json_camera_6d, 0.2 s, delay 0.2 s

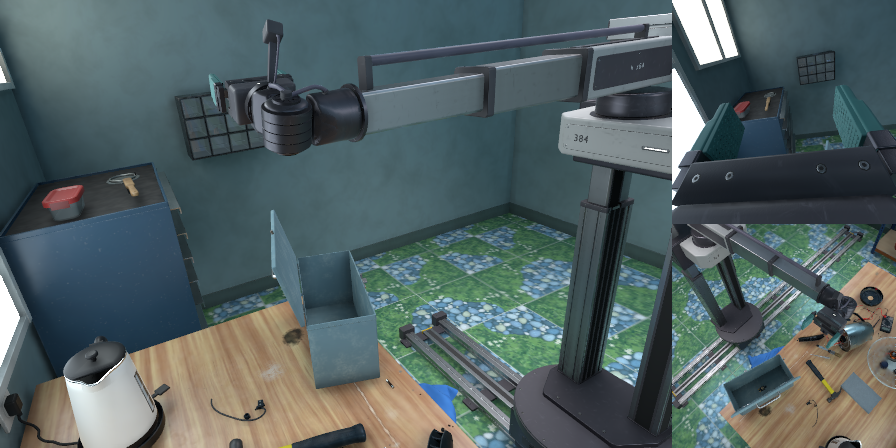R -149 -234 706, -45 -54 71, 89 -25 38, 94. Base. Camera 774, -9 -92 -39
{"arm": {"position": [-0.149, -0.234, 0.706], "rotation": [0.031, -0.804, -0.593, 0.891, -0.247, 0.381], "gripper": 0.094}, "base": [0.000, 0.000, 0.000]}

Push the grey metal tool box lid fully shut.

{"arm": {"position": [-0.148, -0.218, 0.712], "rotation": [0.032, -0.804, -0.594, 0.891, -0.246, 0.381], "gripper": 0.094}, "base": [0.000, 0.000, 0.000]}
